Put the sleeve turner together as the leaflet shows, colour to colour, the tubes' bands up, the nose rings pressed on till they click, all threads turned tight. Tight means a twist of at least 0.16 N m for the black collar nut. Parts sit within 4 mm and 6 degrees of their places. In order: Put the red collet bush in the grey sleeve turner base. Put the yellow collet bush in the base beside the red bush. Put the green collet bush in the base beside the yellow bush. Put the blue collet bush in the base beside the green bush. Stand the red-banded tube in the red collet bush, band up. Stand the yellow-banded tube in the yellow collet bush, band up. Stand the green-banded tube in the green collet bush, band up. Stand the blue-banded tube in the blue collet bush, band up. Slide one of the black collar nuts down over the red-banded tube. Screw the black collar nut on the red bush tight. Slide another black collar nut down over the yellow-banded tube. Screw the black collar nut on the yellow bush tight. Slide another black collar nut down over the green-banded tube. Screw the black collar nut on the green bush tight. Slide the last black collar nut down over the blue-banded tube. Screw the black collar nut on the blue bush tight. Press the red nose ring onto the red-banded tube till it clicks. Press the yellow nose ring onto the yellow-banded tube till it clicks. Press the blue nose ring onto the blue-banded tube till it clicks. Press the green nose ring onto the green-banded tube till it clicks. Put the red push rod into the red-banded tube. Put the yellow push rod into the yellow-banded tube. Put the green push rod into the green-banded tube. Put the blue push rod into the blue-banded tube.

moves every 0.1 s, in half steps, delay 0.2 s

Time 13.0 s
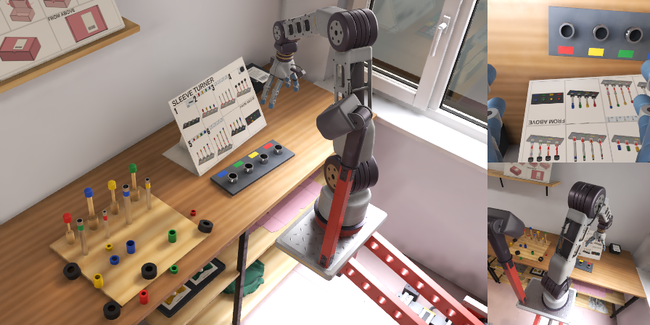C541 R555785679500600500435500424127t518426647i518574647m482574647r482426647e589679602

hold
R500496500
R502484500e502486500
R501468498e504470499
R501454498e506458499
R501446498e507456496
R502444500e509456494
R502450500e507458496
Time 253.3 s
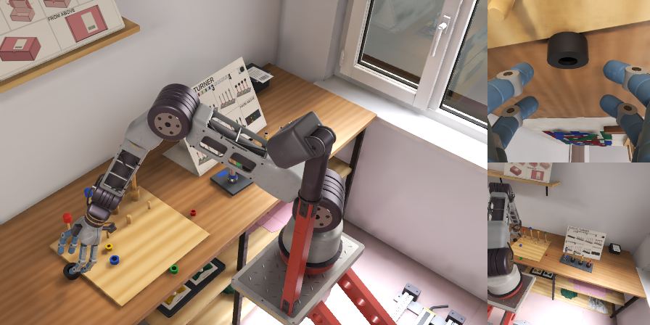C541 R398838525455586475557506418063t518461647i518539647m482539647r482461647e474702530

R484534492t500503500i500496500m500496500r500504500
R488520495500502500500t500512498i500483497m500483497r500517497
R494508499t500502500i500498500m500498500r500502500
R498504499
Rt500495500i500507501
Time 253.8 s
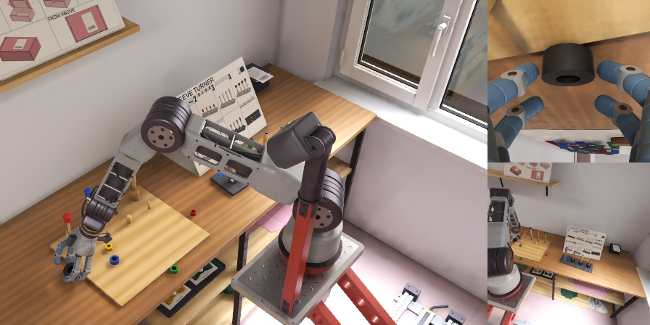C541 R394845524455586477555507417046t518468646i518530646m482530645r482470646e470710528

Rt500502500i500498500m500498500r500502500
Rt500507500i500492500m500492500r500508500
Rt500511500i500489500m500489500r500511500
Rt500511500i500489500m500490500r500511500
Rt500507498i500488497m500490497r500510497
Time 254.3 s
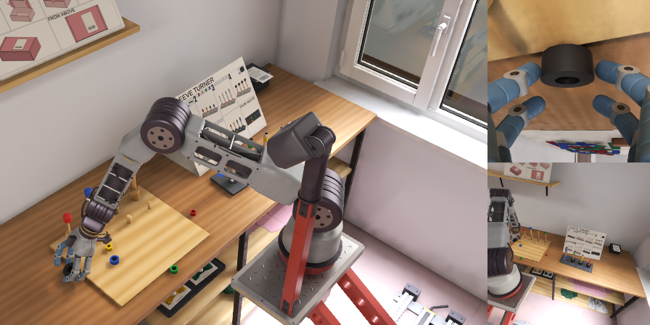C541 R394846524454586477555507417046t518469647i518531647m482530647r482470647e470710528

Rt500518493i500471489m500477490r500523490
Rt500529487i500457479m500466482r500534482
Rt500530487i500458479
R500498500t500534486i500454477m500481490r500520490
R500492500t500533486m500481491r500519491
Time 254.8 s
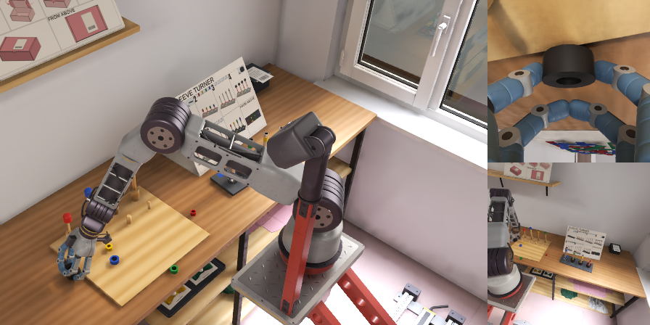C541 R394846524454586477555507417040t518473646i518528646m482505638r482495638e470710528

R500482500
R500470500r500519489
R500464500
R500468500
R500480500
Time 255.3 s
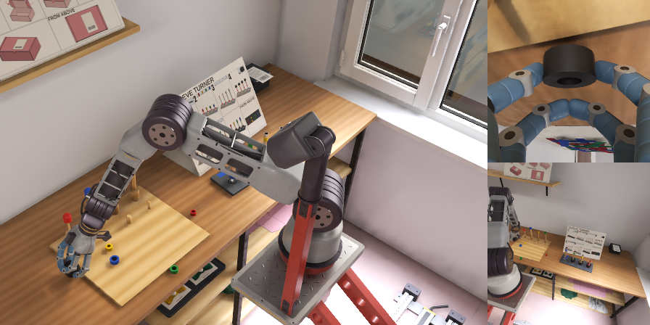C541 R394841524454586477555507417040t518473646i518528646m482505640r482495640e471708528

R500490500
R500496500
hold
hold
R508482506
R516464517500502500500
